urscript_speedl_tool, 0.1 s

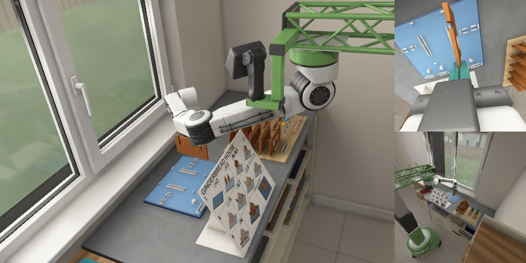R -105 868 1350, 1 100 1, 54 -1 84, 6. Base. Camera 1052, -6 52 85, 99 11 0

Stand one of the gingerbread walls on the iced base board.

speedl(in_tool([0.052, -0.050, 0.174, 0.02, 0.00, -0.23]), a=5)
rq_move(255)
set_base([0.000, 0.000, 0.00])
